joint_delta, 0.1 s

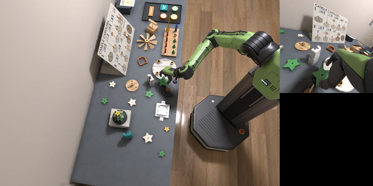R joints -19 43 114 -87 109, 358 -449 866, 23 -2 -97, 5 -100 3, 36, tips 15 11 124, 15 82 126, 6 44 74, -10 40 66. Torso joints 778. Base. Camera 821 -24 2164, -19 -32 -93, -80 60 -4

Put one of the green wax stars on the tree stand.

R495501498513496499t500500500i500500500m500500500r500500500 B500500500
